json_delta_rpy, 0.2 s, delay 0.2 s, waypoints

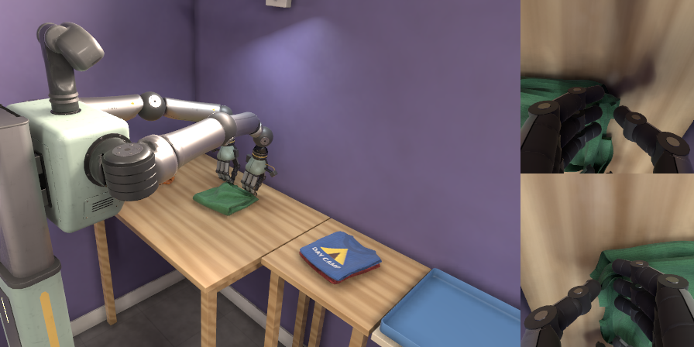R 723 -64 47, 1 13 -99, -100 -1 -1, 13, tips 0 -16 145, 23 14 147, 0 14 147, -23 14 146. L 727 72 45, 0 -13 -99, 100 0 0, 11, tips 0 16 145, 23 -12 147, 0 -13 146, -23 -12 147. Base. Camera -371 -962 788, 71 56 -43, 64 -76 6

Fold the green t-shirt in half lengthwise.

{"right": {"position": {"x": 5.4, "y": 0.6, "z": 12.6}, "rotation": {"roll": 0.0, "pitch": 0.0, "yaw": -0.6}, "grip": 0.24, "thumb": {"thumb_x": 0.0, "thumb_y": -8.0, "thumb_z": 0.0}, "index": {"index_x": 0.0, "index_y": 8.1, "index_z": 0.0}, "middle": {"middle_x": 0.0, "middle_y": 8.1, "middle_z": 0.0}, "ring": {"ring_x": 0.0, "ring_y": 8.2, "ring_z": 0.0}}, "left": {"position": {"x": 4.7, "y": 0.2, "z": 12.1}, "rotation": {"roll": -0.1, "pitch": -0.4, "yaw": 0.8}, "grip": 0.23, "thumb": {"thumb_x": 0.0, "thumb_y": 8.1, "thumb_z": 0.0}, "index": {"index_x": 0.0, "index_y": -10.5, "index_z": 0.1}, "middle": {"middle_x": 0.0, "middle_y": -10.0, "middle_z": 0.7}, "ring": {"ring_x": 0.0, "ring_y": -10.4, "ring_z": 0.1}}, "base": {"forward": 0.0, "left": 0.0, "turn_left": -0.1}}
